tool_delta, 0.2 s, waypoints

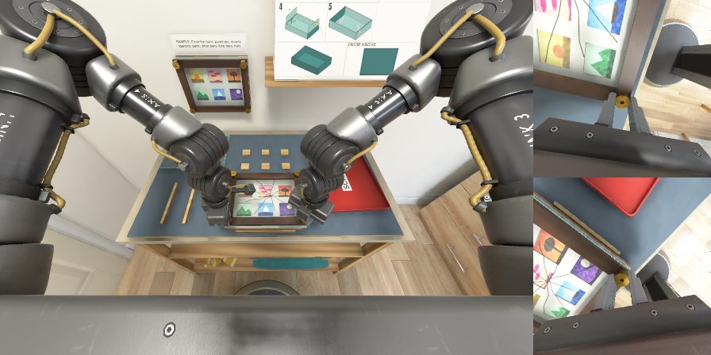R 119 522 237, 0 100 1, 79 0 -61, 22. L -125 521 236, 0 100 -1, 2 -1 -100, 22. Base. Head 0 53. Camera 597, 0 79 61, 100 0 0

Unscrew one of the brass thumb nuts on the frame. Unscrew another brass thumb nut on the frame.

R501500500500500436478 L499500500500501436478 B500500500
